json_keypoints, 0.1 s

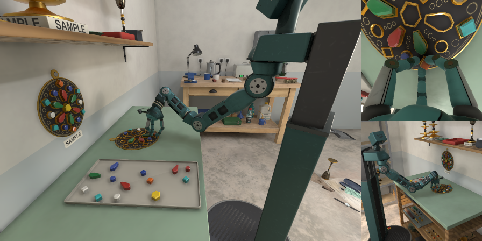R 546 215 26, -1 18 -98, 5 -98 -18, 17, tips 0 -14 150, 15 9 152, -17 10 152. Base. Camera -153 714 478, 63 -66 -40, -72 -69 0
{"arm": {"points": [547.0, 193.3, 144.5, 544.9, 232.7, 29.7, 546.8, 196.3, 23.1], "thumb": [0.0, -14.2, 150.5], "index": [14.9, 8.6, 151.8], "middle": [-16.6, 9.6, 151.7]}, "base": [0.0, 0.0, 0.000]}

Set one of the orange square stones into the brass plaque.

{"arm": {"points": [546.7, 193.1, 141.6, 545.0, 225.5, 25.5, 546.1, 203.4, 21.5], "thumb": [0.0, -15.2, 150.5], "index": [10.1, 5.7, 149.3], "middle": [-11.8, 6.7, 149.3]}, "base": [-0.2, 0.0, 0.000]}
